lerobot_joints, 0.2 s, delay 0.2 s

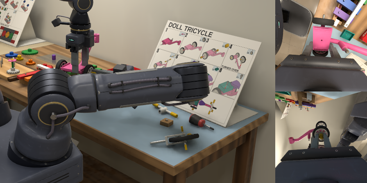R joints 33 74 52 92 18 57 52, 427 51 136, -34 94 -1, -92 -33 -22, 16. L joints -46 27 -30 106 -8 58 133, 408 105 153, -1 2 -100, 94 34 0, 55. Torso joints 474. Base. Camera -519 -1000 618, 69 63 -36, 68 -73 3
{"right_j1.pos": 32.6, "right_j2.pos": 74.2, "right_j3.pos": 52.0, "right_j4.pos": 92.3, "right_j5.pos": 18.0, "right_j6.pos": 57.1, "right_j7.pos": 51.7, "right_grip.pos": 15, "left_j1.pos": -46.3, "left_j2.pos": 26.7, "left_j3.pos": -30.0, "left_j4.pos": 105.8, "left_j5.pos": -8.1, "left_j6.pos": 58.1, "left_j7.pos": 133.1, "left_grip.pos": 50, "t1.pos": 473.7, "forward.pos": 0.0, "left.pos": 0.0, "turn_left.pos": 0.0}

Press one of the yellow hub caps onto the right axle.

{"right_j1.pos": 32.3, "right_j2.pos": 74.3, "right_j3.pos": 52.0, "right_j4.pos": 92.5, "right_j5.pos": 18.2, "right_j6.pos": 56.6, "right_j7.pos": 51.7, "right_grip.pos": 6, "left_j1.pos": -46.3, "left_j2.pos": 26.7, "left_j3.pos": -29.9, "left_j4.pos": 105.8, "left_j5.pos": -8.1, "left_j6.pos": 58.1, "left_j7.pos": 133.1, "left_grip.pos": 40, "t1.pos": 473.7, "forward.pos": 0.0, "left.pos": 0.0, "turn_left.pos": 0.0}
